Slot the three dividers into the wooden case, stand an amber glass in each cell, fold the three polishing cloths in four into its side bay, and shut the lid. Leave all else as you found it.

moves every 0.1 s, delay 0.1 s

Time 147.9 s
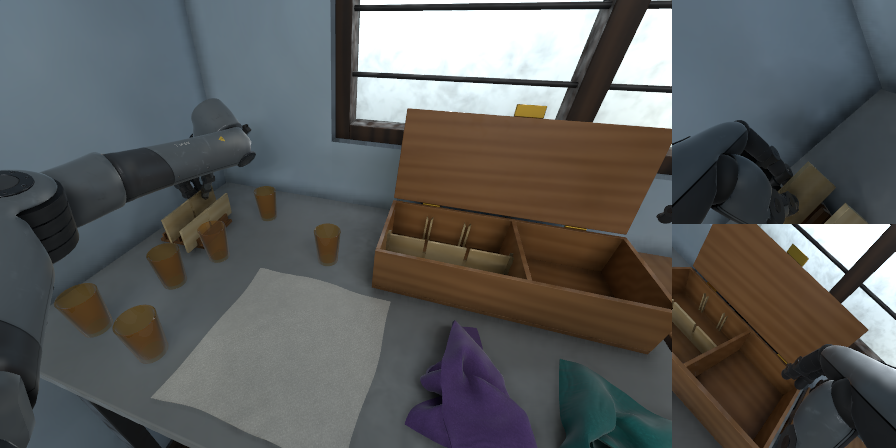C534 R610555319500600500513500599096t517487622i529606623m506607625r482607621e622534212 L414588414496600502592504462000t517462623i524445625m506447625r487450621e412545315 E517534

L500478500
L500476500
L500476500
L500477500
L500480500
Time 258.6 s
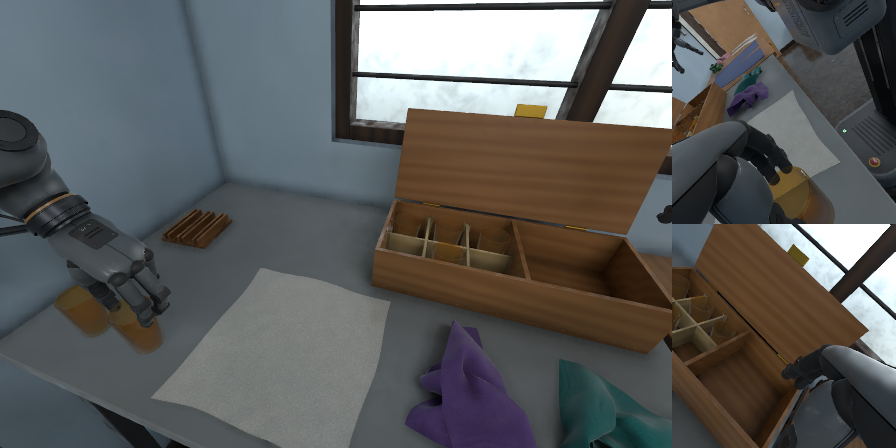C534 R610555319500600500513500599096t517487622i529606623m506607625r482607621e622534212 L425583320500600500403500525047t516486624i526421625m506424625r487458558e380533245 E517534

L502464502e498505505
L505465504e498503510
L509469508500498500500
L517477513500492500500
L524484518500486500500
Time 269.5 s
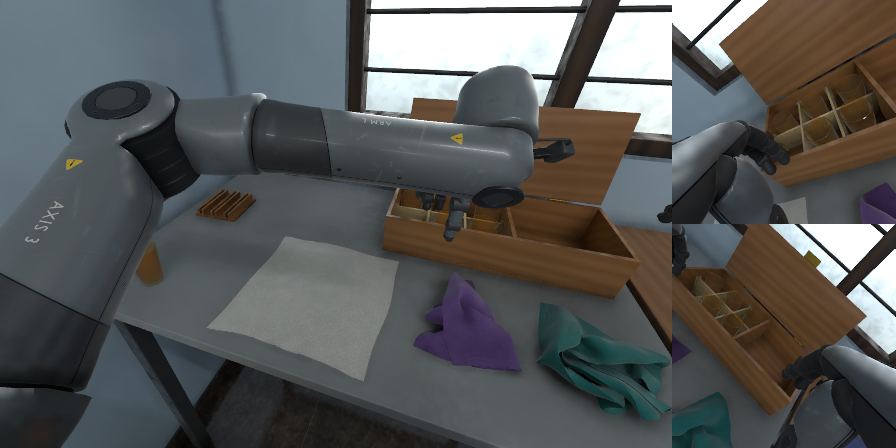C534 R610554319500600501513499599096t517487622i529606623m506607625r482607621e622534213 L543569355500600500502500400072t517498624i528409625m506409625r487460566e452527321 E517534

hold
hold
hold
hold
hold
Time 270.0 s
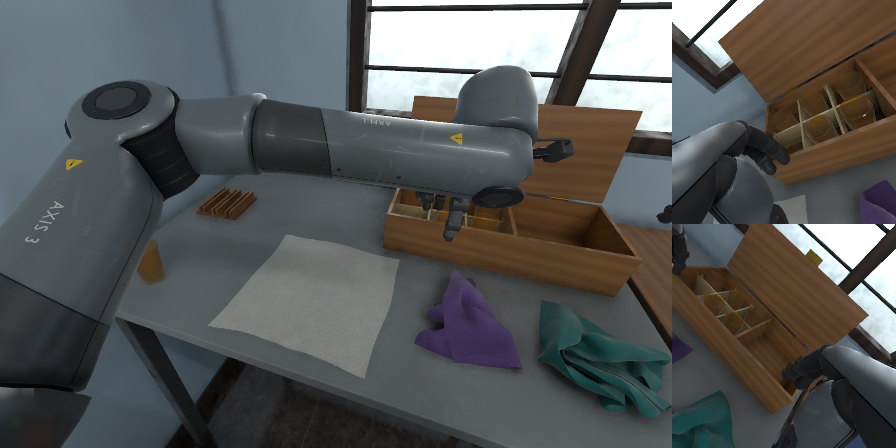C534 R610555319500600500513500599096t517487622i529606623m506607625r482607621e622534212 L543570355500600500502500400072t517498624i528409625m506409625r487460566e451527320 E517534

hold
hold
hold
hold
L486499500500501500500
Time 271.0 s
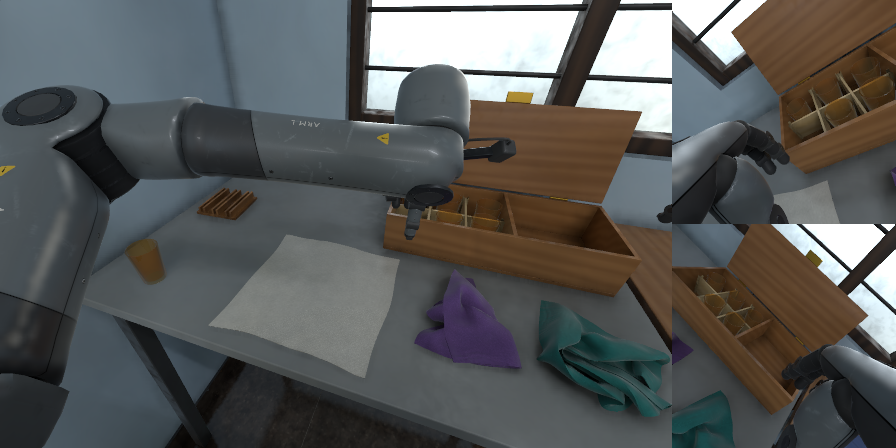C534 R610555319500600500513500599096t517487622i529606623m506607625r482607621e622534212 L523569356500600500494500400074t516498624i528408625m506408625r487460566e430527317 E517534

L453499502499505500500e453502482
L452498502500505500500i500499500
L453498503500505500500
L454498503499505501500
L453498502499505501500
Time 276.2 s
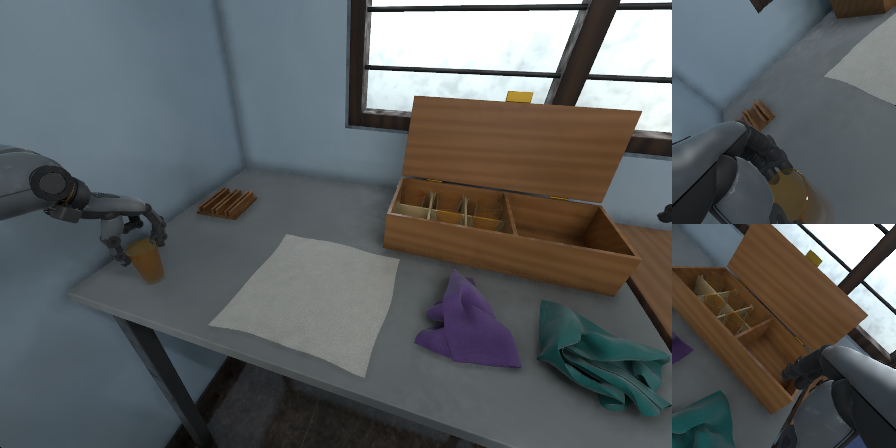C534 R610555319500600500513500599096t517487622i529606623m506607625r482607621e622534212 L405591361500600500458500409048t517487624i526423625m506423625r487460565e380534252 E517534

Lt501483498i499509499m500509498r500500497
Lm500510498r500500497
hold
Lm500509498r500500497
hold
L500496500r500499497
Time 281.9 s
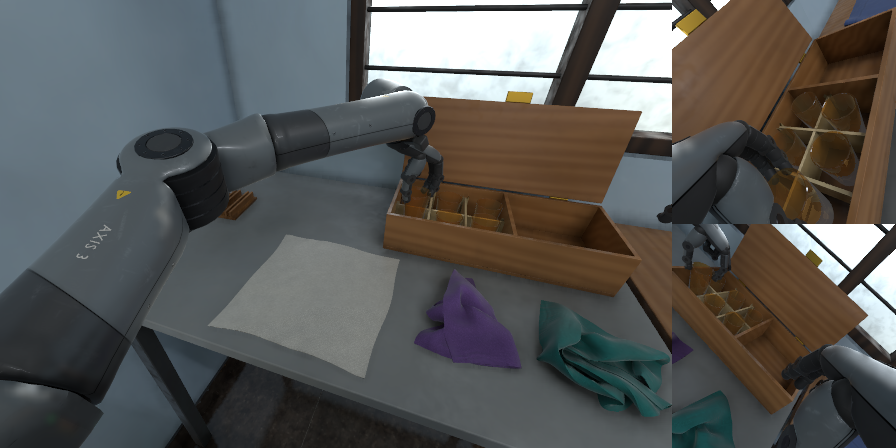C534 R610555319500600500513500599096t517487622i529606623m506607625r482607621e622534212 L544581394500600500416500446047t517487624i526424625m506423625r486457556e454540324 E517534

L500515500
L500511499
L499507499
L499505500
L500504500
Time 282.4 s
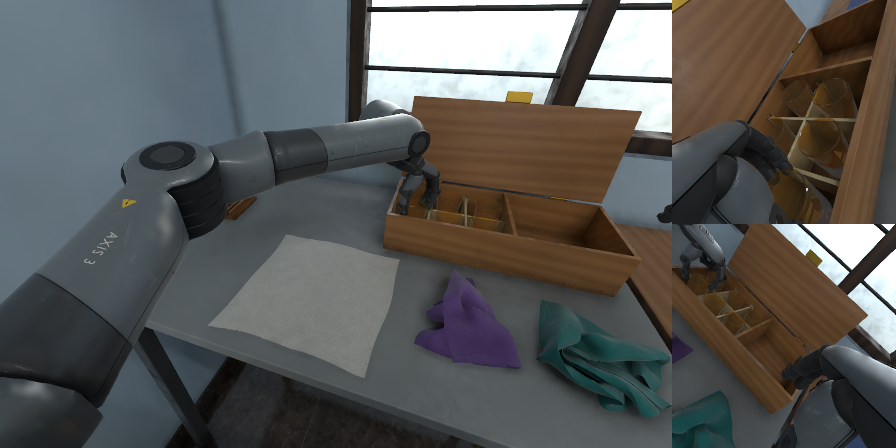C534 R610555319500600500513500599096t517487622i529606623m506607625r482607621e622534212 L543588394500600500416500446047t516487624i526424625m506423625r486457556e453542324 E517534

L500502500
L500501500
L500501500t502483498
hold
hold
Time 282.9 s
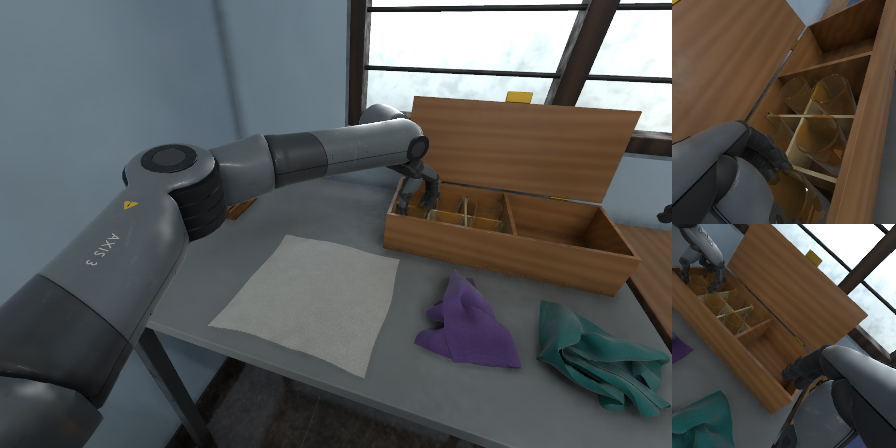C534 R610555319500600500513500599096t517487622i529606623m506607625r482607621e622534212 L544589394500600500416500446047t516487624i526424625m506423625r486457556e453543324 E517534

Lt501491499i500504499m500505499
Lt499500500i500501500m500501500
Lt500501500i500499500m500499500
Lt500501500i500498500m500498500
Lt500501500i500497500m500497500
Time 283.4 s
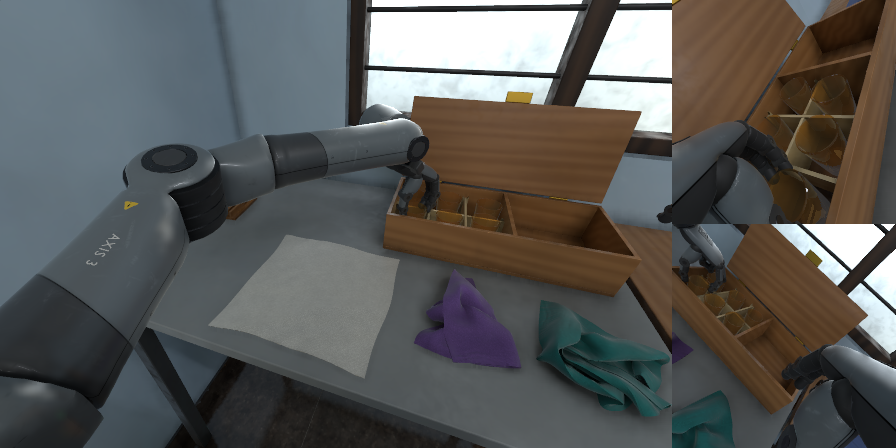C534 R610555319500600500513500599096t517487622i529606623m506607625r482607621e622534212 L544590394500600500416500446053t516490624i526421625m506420625r486457556e453543324 E517534

Lt500502500i500497500m500497500
Lt500503500i500497500m500497500
Lt500501500i500496500m500497500r500501502
Lt501499500r500502506
Li500499500m500499500r500503507
L499500499t501498500r500502506
Lr500501505
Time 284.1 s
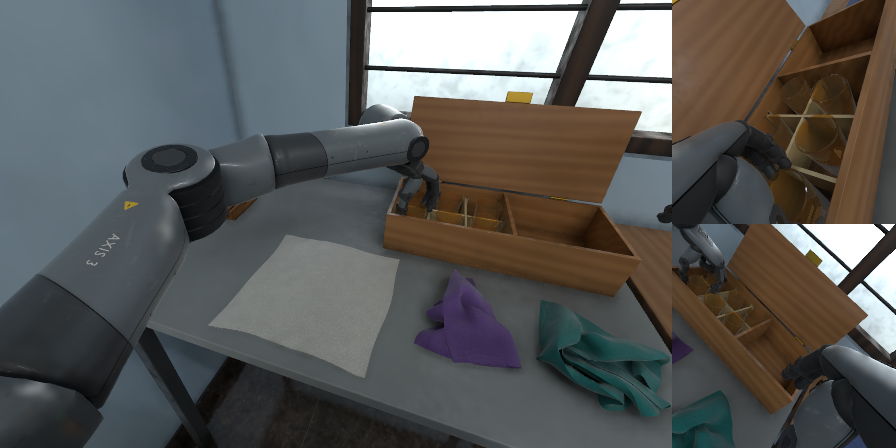C534 R610555319500600500513500599096t517487622i529606623m506607625r482607621e622534212 L543590394500600500416500446056t517490624i527417625m506417625r487460563e453543324 E517534

Lt500499500r500500503
hold
hold
L500497500
L500494500
L500492500
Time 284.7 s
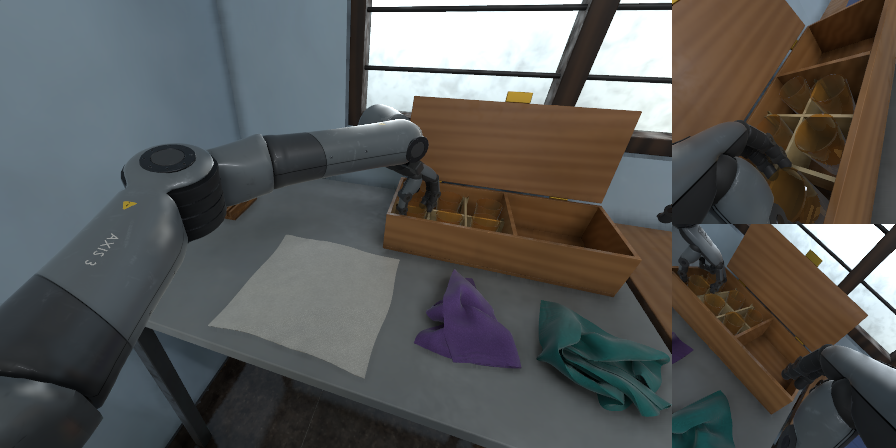C534 R610555319500600500513500599096t517487622i529606623m506607625r482607621e622534212 L543589394500600500416500446056t517489624i527418625m506417625r487460566e453542324 E517534

L500490500
L498486499
L495483498
L490482496e490488498
L483483494500498500500t500499500m500501500
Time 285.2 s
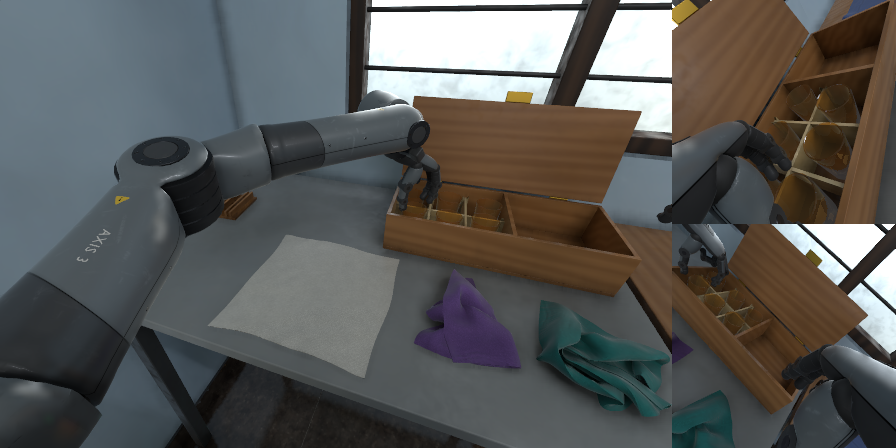C534 R610555319500600500513500599096t517487622i529606623m506607625r482607621e622534212 L542582393501600500416501446056t517489624i527418625m506417625r487460566e451539324 E517534

L475484491500496500500
L469486489499495501500
L465486487499494500500t500499500i500501500
L463486486500494500500
L463487486500495500500
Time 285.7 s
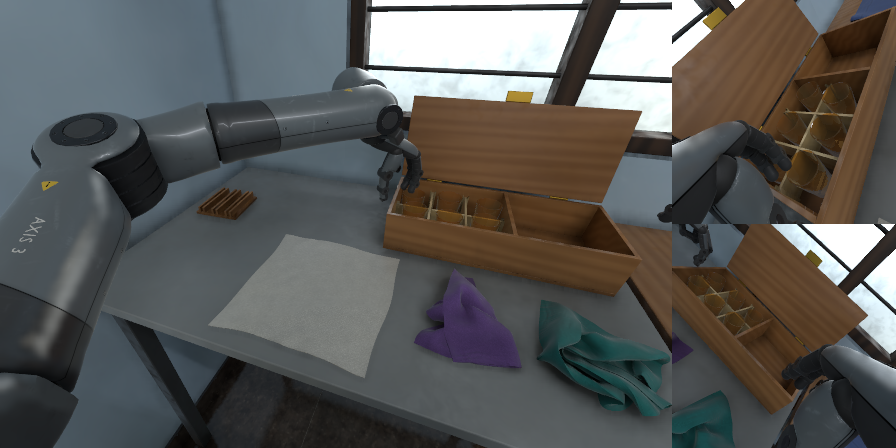C534 R610555319500600500513500599096t517487622i529606623m506607625r482607621e622534212 L526573387500600500421501439054t517489624i527418625m506418625r487460566e431532320 E517534

L462488486499495500500m500501500e464490484
L462491484499494500500t500499500i500501500
L462494482499494500500i500500499
L461498481499494501500t500495500i500502500m500502500
L460501479499493501500t500499500i500501500m500501500
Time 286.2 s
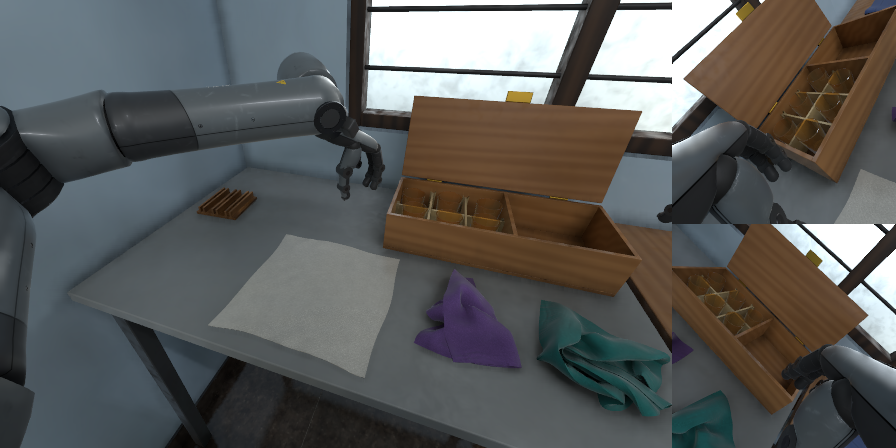C534 R610555319500600500513500599096t517487622i529606623m506607625r482607621e622534212 L505568378501600501428501431052t517488624i527419624m506419625r487460566e411529309 E517534

L459504478500493500500t500496500i500502500m500502499
L459506477500493500500t499500500i500501500m500501500
L459506476499493500500t500501500
L460506477499493500500t500501500
L461506478499493501500
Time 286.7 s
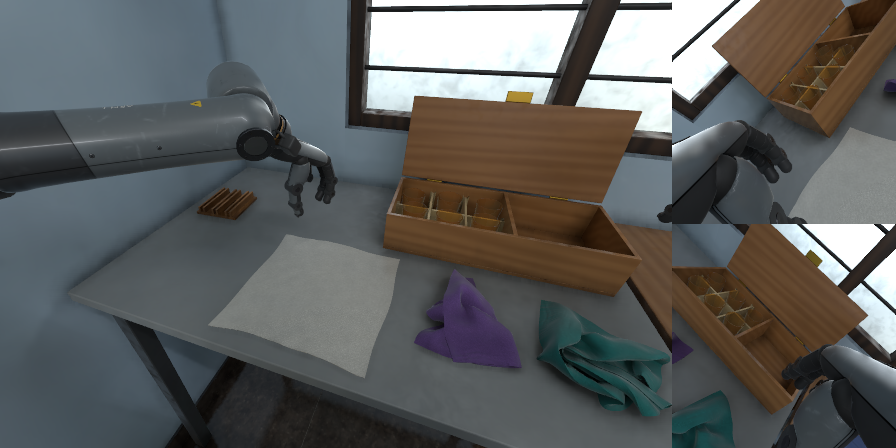C534 R610555319500600500513500599096t517487622i529606623m506607625r482607621e622534212 L482571366501600501438501421048t517485624i527421625m506421625r487460566e392531291 E517534

L462505479499493501500t500499500m500501500
L466505480499494500500i500501500
L471505483499495500500
L476504486499496500500
L481502490500497501500
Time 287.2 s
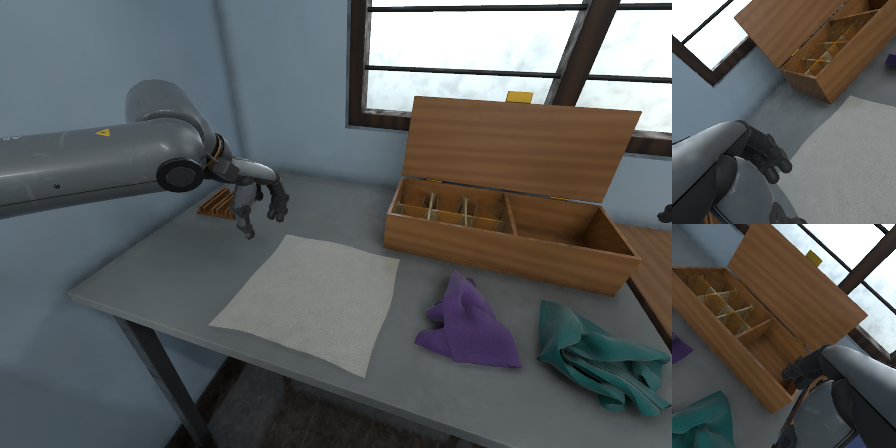C534 R610555319500600500513500599096t517487622i529606623m506607625r482607621e622534212 L463574355501600500448501415047t517485624i526421625m506422625r487460566e383532272 E517534

L490501495
L497501498
hold
hold
B499500500
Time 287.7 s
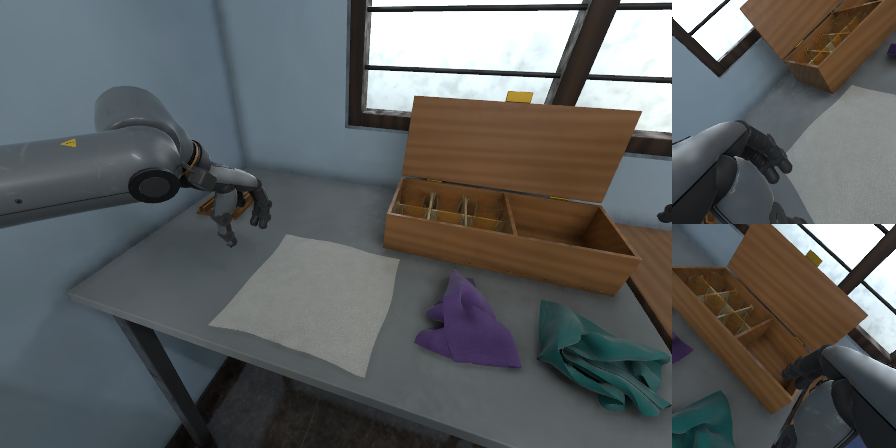C534 R610555319500600500513500599096t517487622i529606623m506607625r482607621e622534212 L459575353500600500450500414047t517485624i526422625m506422625r487460566e382532268 E517534

B490500500
B475500500
B463500501
B459500501
B464500501
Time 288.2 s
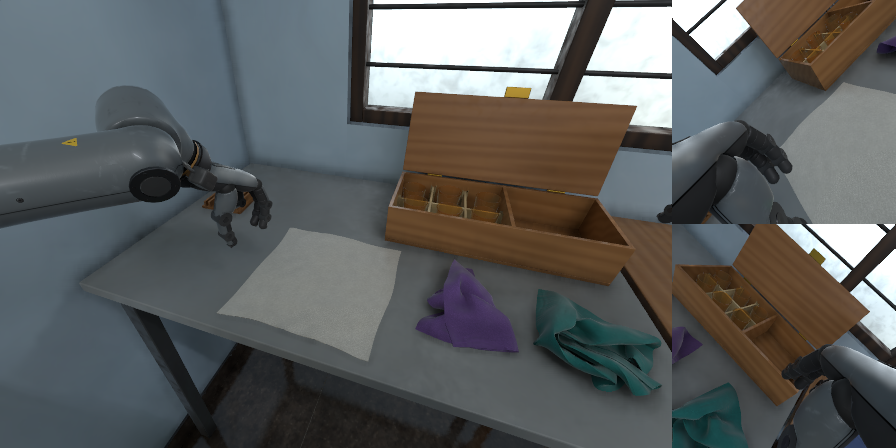C534 R610555319500600500513500599096t517487622i529606623m506607625r482607621e621534210 L459575353500600500449500414047t517485624i526422625m506422625r487460566e381532266 E517534

B479500501
L502502504499500500500
hold
hold
L499499499
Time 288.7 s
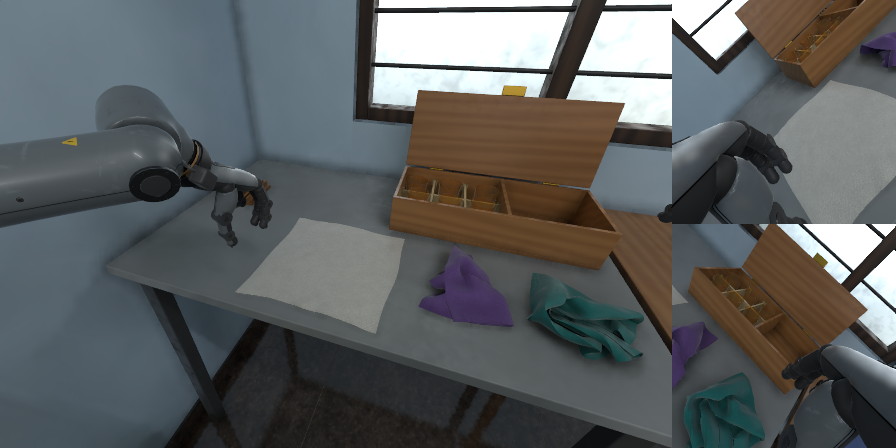C535 R610555319500600500513500599096t517487622i529606623m506607625r482607621e622534211 L460575353500600500449500414047t517485624i526422625m506422625r487460566e382532268 E517534

hold
hold
hold
hold
hold
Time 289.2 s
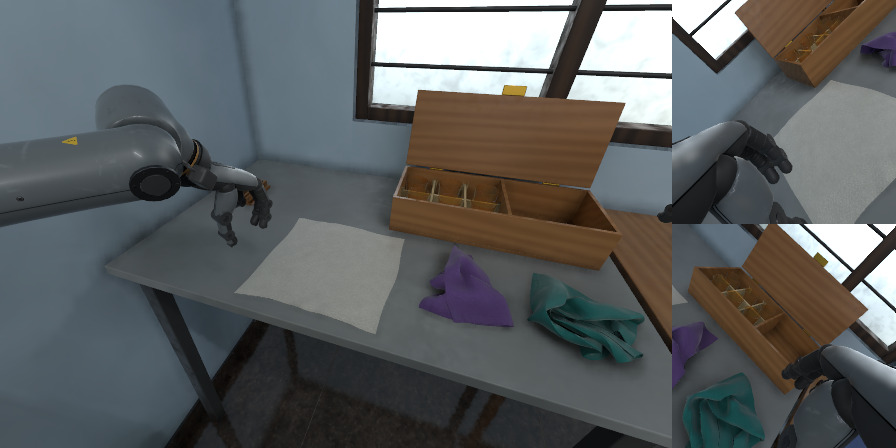C534 R610555319500600500513500599096t517487622i529606623m506607625r482607621e622534212 L460575353500600500449500414047t517485624i526422625m506422625r487460566e382532269 E517534

hold
R500495500e500496500 L500495500e500496500
R500488500e500488500 L500488500e500488500
R500481500e500481500 L500481500e500481500
R500476500e500479501 L500476499e500479500
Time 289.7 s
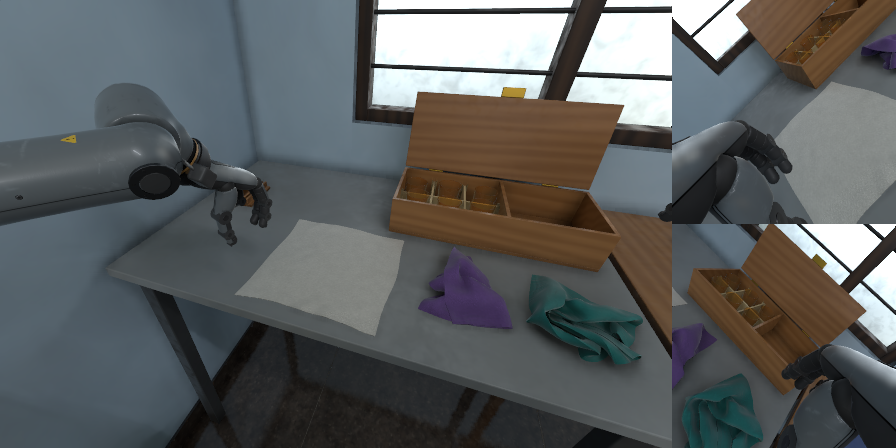C534 R610554319500600500513500599096t517487622i529606623m506607625r482607621e622533212 L460574353500600500449500414047t517485624i526422625m506422625r487460566e382531269 E517534

R500474500e500480502 L500475500e500479500
R500478500e500481501 L500478500e500480500
R500481500e500481500 L500481500e500481500
R499482500e500481500 L500481500e500481500
R499481500e500481500 L500481500e500481500
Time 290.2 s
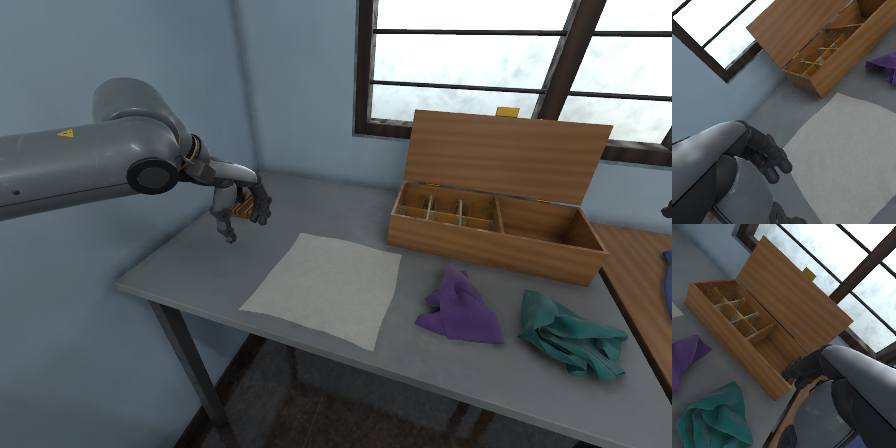C534 R610553319500600500513500599096t517487622i529606623m506607625r482607621e622533212 L459573353500600500450500414047t517485624i526422625m506422625r487460566e382531269 E517534

R500483500e500481499 L500483500e500481500
R500488500e500481497 L500488500e500482500
hold
hold
hold
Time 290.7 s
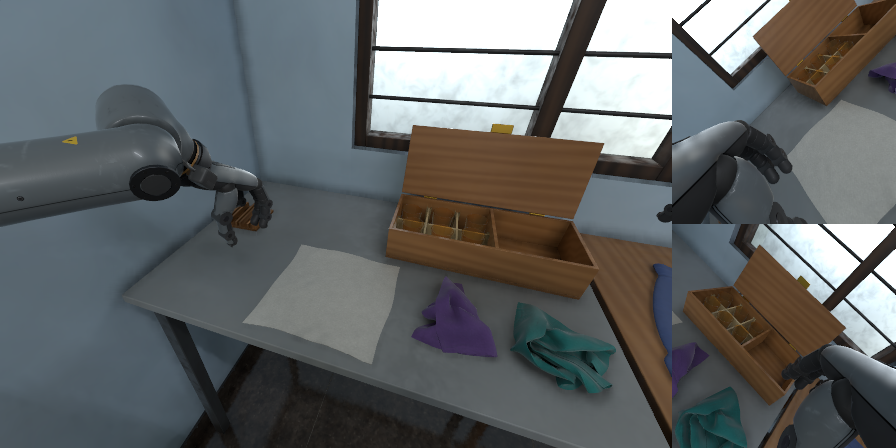C534 R610555319500600500513500599096t517487622i529606623m506607625r482607621e622534212 L460575353500600500449500414047t517485624i526422625m506422625r487460566e382533269 E517534

hold
hold
hold
R499500500500500501500
R495500503501501503500
R490500505502502506500
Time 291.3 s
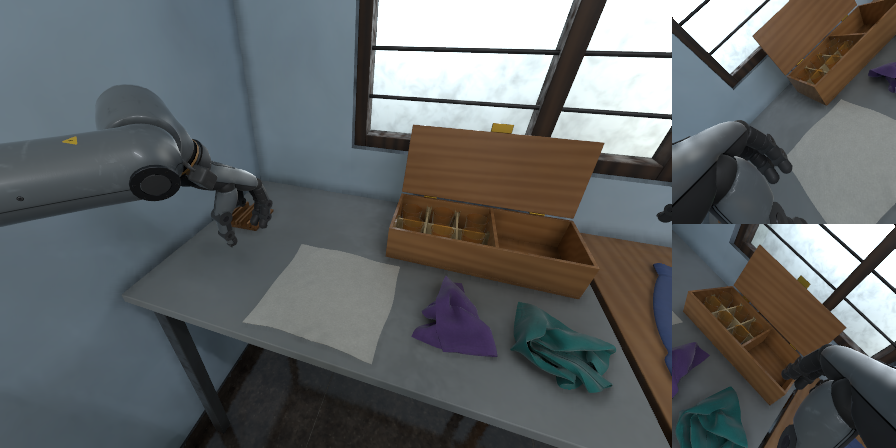C534 R610555319499600500513500599096t517487622i529606623m506607625r482607621e622534212 L460574353500600500449500414047t517485624i526422625m506422625r487460566e382532269 E517534

R486500507503503508500
R481500509503504511500
R477500511503505515500
R473499513504507518500
R470497513504508520500
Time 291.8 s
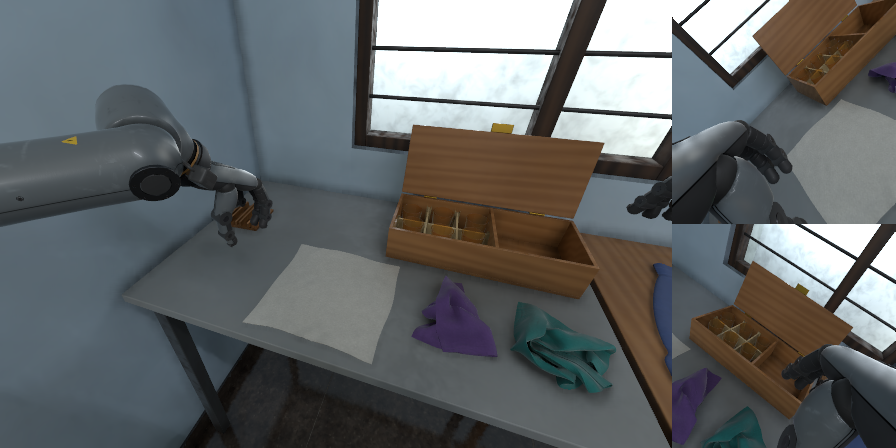C534 R599555324478597507521498598096t517487622i529606623m506607625r482607621e622535214 L460574353500600500449500414047t517485624i526422625m506422625r487460566e382532269 E517534

R467496513503508524500e503509508
R464494514502509528500e504512509
R463491514501510530500e503510509
R463487513499511534500e503511508
R464485512497512538500e503513508
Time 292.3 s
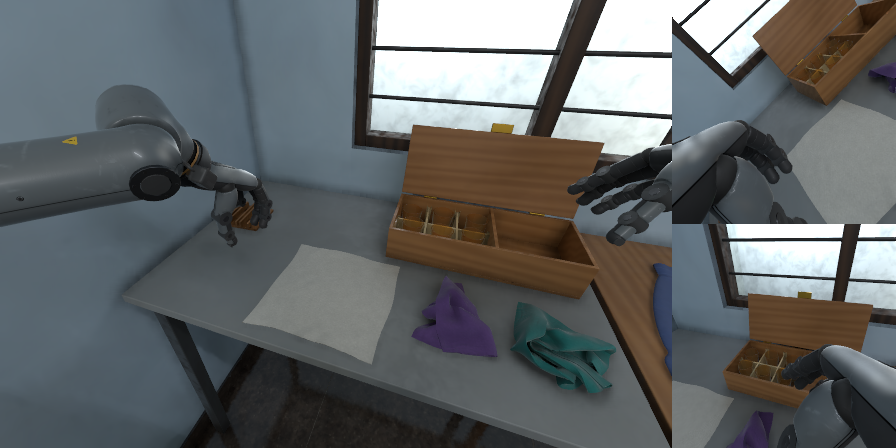C534 R578550332435574518536510593096t517487622i529606623m506607625r482607621e624541219 L460574353500600500449500414047t517485624i526422625m506422625r487460566e382532269 E517534

R466482512495513540500e503513507
R470480511492513543500e503514506
R475478510489513547500e502515507
R482477510487513549500e502519507
R489476510484512551500e502519506
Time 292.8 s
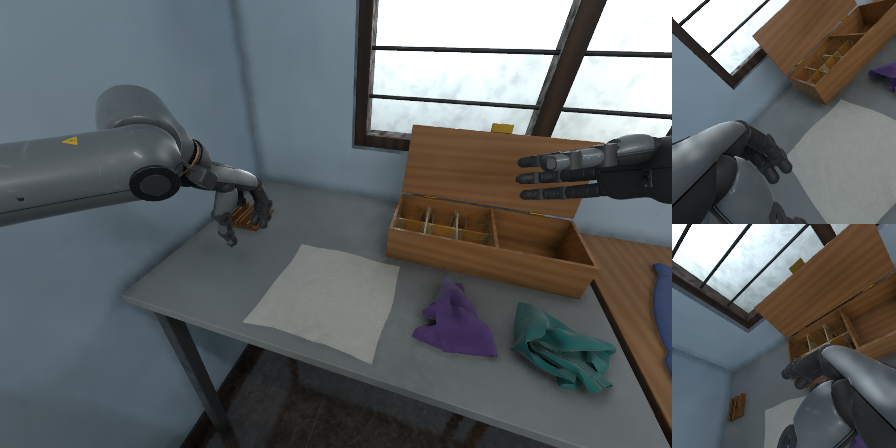C534 R560537339406508532531554578096t517487622i529606623m506607625r482607621e626549224 L460574353500600500449500414047t517485624i526422625m506422625r487460566e382532269 E517534

R496478510481511553500e502521505
R503481510479510554500e501523505
R510486510477509556500e500524503
R516491511476508558500e500523503
R520497510475507558500e499524500
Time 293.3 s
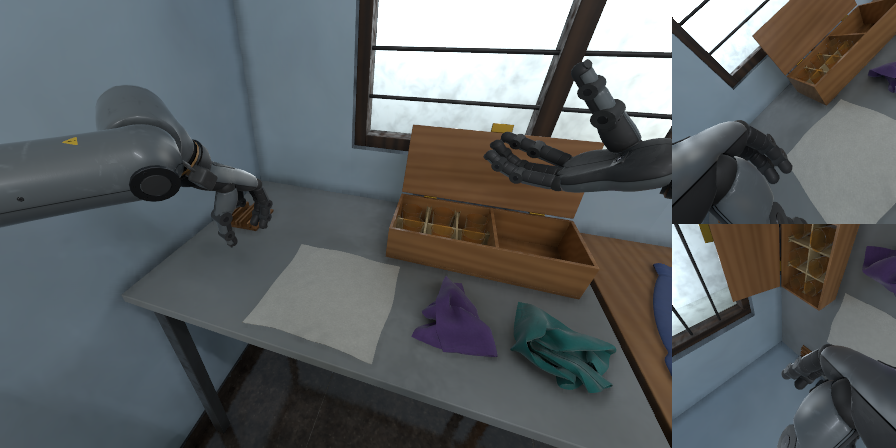C534 R563524346446442561467581548096t517487622i529606623m506607625r482607621e626561226 L460574353500600500450500414047t517485624i526422625m506422625r487460566e382533269 E517534

R524503509474505559500
R525507508475504561500
R521511509475503561500
R514511512474501563500
R500510515472500563500e497507516
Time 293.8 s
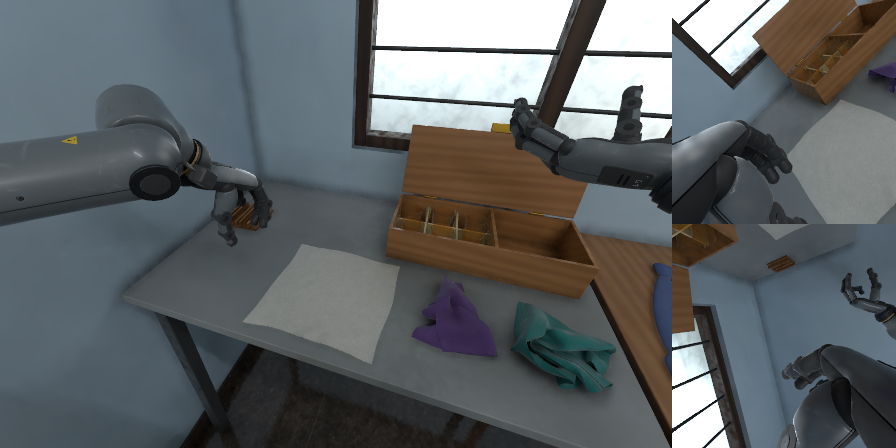C534 R578528352518461590405516526096t517487622i529606623m506607625r482607621e624573227 L460574353500600500449500414047t517485624i526422625m506422625r487460566e382532269 E517534

R484511516472499556500e497495524
R472515514471499548500
R464520510470500541500
R460525504468501536500e496482526
R459530498467501531500e495480524
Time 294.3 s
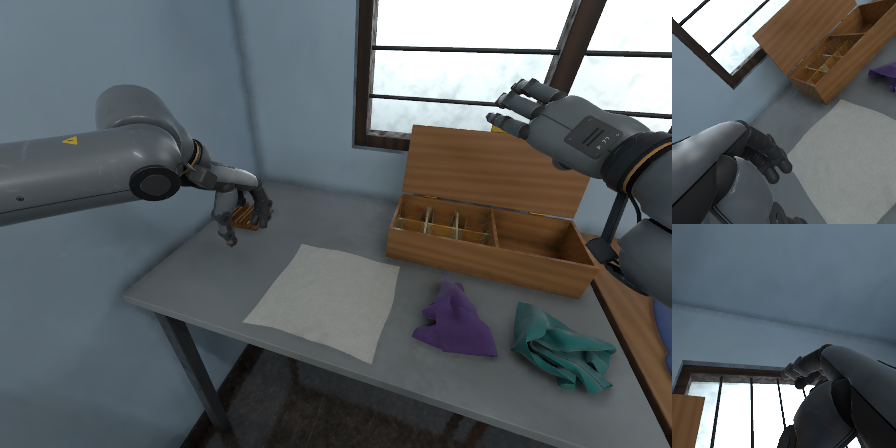C534 R566540359521538590427445540096t517487622i529606623m506607625r482607621e622567241 L460574353500600500450500414047t517485624i526422625m506422625r487460566e382532269 E517534

R460532491468503525500e495481521
R462533485469504520500e495480518
R466532481470505516500e494480518
R470530477471506512500e494482516
R475529475473507508500e494483513
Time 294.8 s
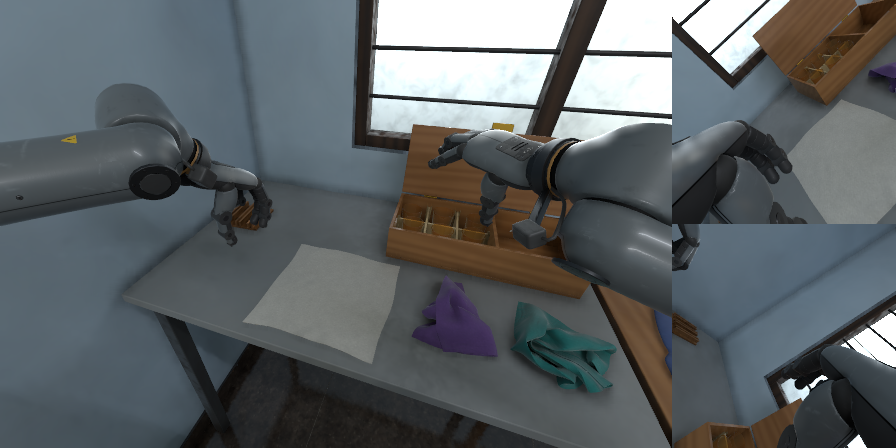C534 R544560351500586551455455577096t517487622i529606623m506607625r482607621e619558251 L460574353500600500449500414047t517485624i526422625m506422625r487460566e382532269 E517534

R479526474477507505500e494484511
R484523475479506502500e494485510
R488518477482506501500e494487509
R491515479485506500500e495488507
R494512483488505499500e497491505
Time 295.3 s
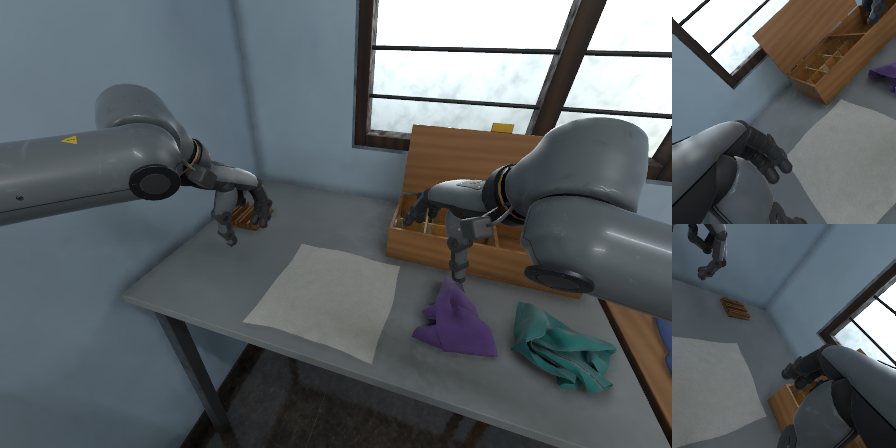C534 R535573336498599513469487594096t517487622i529606623m506607625r482607621e616550256 L460574353500600500450500414047t517485624i526422625m506422625r487460566e382532269 E517534

R496509487491503499500e496494505
R498505491494502499500e497494503
R499503495497501499500e499496501
R500501498e499500501
R500500499
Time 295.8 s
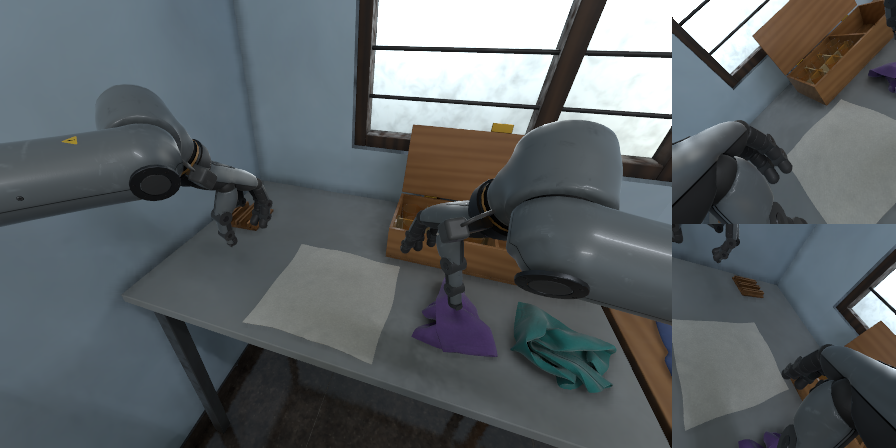C534 R533577330500600500473500596096t517487622i529606623m506607625r482607621e615548257 L460574353500600500449500414047t517485624i526422625m506422625r487460566e382532269 E517534

hold
hold
E499503
E492519
E483541
E477556
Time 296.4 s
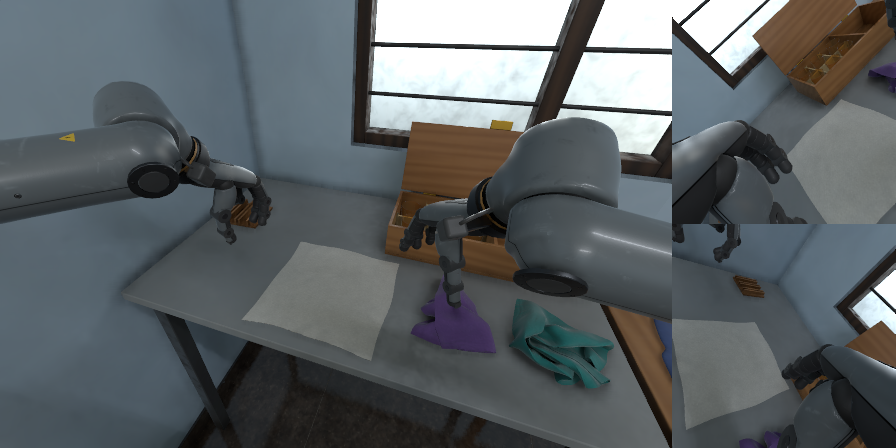C537 R531576331500600500472500596096t517487622i529606623m506607625r482607621e615547260 L457574353500600500451500413047t517485624i526422625m506422625r487460566e381531267 E516537

E480552
hold
hold
hold
hold
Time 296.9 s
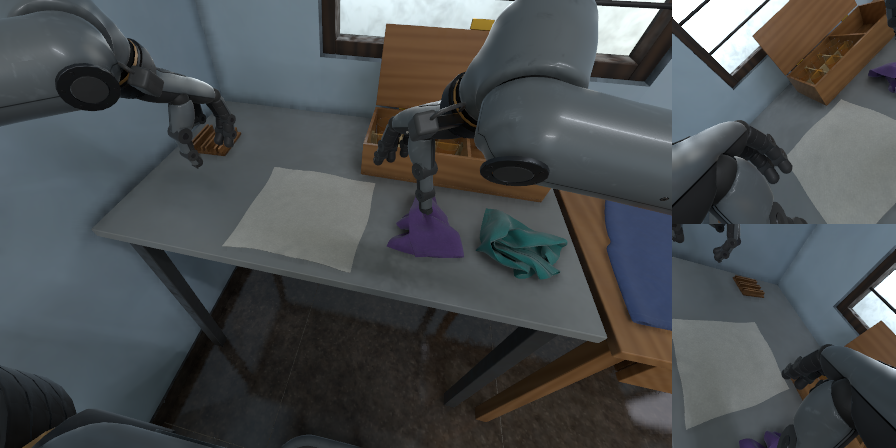C549 R523572335500600500464500593096t517487622i529606623m506607625r482607621e612542271 L448569351500600500458500409047t517485624i526422625m506422625r487460566e379527259 E512549

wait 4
Rr501494501
Rr503467498
Rr505439475
Rr504444454
Rr502469451
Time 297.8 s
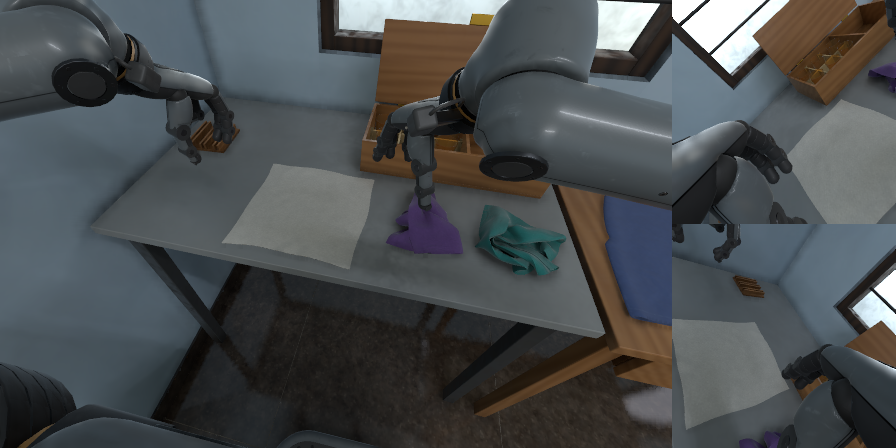C549 R523572335500600500464500593096t517487622i529606623m506607625r486558609e612542271 L447569351500600500458500409047t517485624i526422625m506422625r487460566e379527259 E512549

Rr500491472
hold
Rr500500495
R498503500500502500500t500501500i500499500m500499500 L500503500
R493509500500504500500t500507502i500497501m500496500r500500496 L499510499500499500500
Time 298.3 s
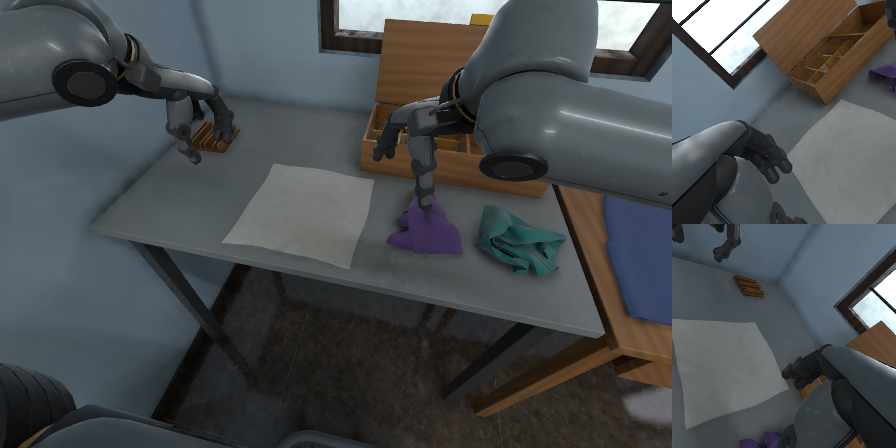C549 R523572335500600500464500593096t517487622i529606623m506607625r487540569e612543271 L447569351500600500458500409047t517485624i526422625m506422625r487460566e379527259 E512549

R488515500500507500500t500504501i500497501r500500499 L498517498500497500500t500499500i500501500m500501500
R486518500500510500500t500506501i499494501m500495500 L498520499500496500500
R484520500500512500500t500504501i499493501m500495500 L498523498500496500500t500498500
R483522500500513500500m500495500 L498524498500496500500t500499500i500501500
R483524500500513500500t500507500i499493499m500492500 L498525498500496500500t500498500m500501500
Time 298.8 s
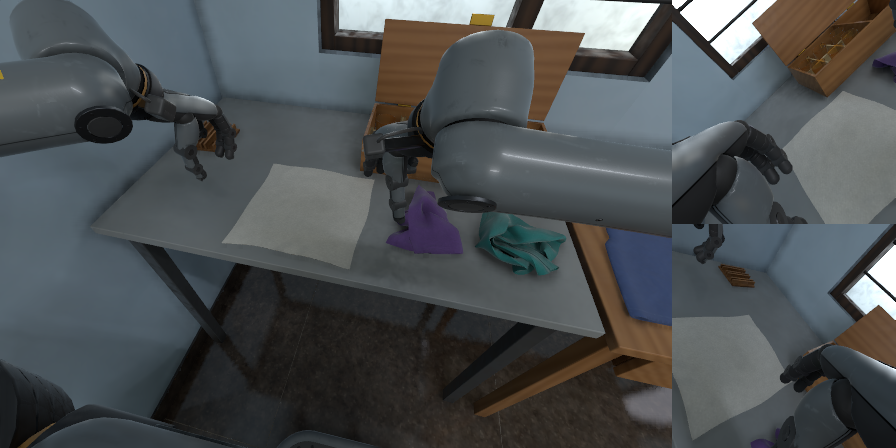C549 R516581335500600500481500598089t517494624i528598625m506600625r487540567e605547280 L446579350500600500464500407045t517484624i526422625m506422625r487460566e378527258 E512549

R483524500500512500500t500508500i499492500m500489500 L498525498500496500500t500499500
R484521499500511500500i499490500m500488500 L498522498500496500500t500498500i500501500m500501500
R488515499500509500500t500507499i500495500m500494500 L498517499t500499500e497509501
R491511500500506500500t500504500i500496500m500495500 L499513499500498500500t499500500e497514503
R492511500500505500500t500503500i500497500m500497500 L501512499501498500500t500501500e498510502
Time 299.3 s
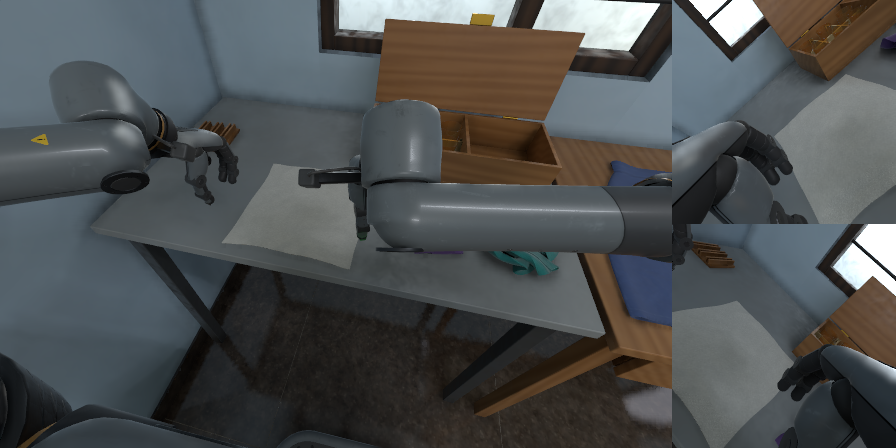C549 R508592335500600500502500600066t517505624i527587625m506587625r487540567e596552287 L445591349500600500470500405042t517482624i526423625m506424625r487460566e378531259 E512549

R491513500500507500500t500506500i500496500m500495500e488503508 L500515498500498500500t499500500i500501500m500501500e499505502
R488518499500509500500t499509500i500496500m500495500 L498520498500497500500t500499500e499503502
R486522500500511500500t499510500i499493500m500495500 L498523499500496500500
R487524500500510500500t500503500i500496500m500495500 L498526498500497500500
R490524500500508500500t500503500i500495500m500495500 L498526499500498500500
